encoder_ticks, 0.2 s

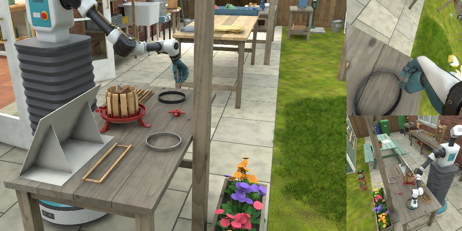R joints 1 46 78 39 -62 -5, 371 -570 855, -30 -12 -95, 95 -10 -29, 16, tips 15 31 124, 21 62 125, 4 63 126, -13 63 122, -28 65 109. Torso joints 461. Base. Camera -1448 -1483 1509, 81 42 -40, 46 -89 -1
2064,2570,2937,2492,1338,1996,16,15,31,124,21,62,125,4,63,126,-13,63,122,-28,65,109,461,0,0,2048

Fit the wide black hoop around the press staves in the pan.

2083,2537,2922,2476,1330,1875,16,15,31,124,21,62,125,4,62,125,-13,63,122,-28,65,109,461,0,0,2048
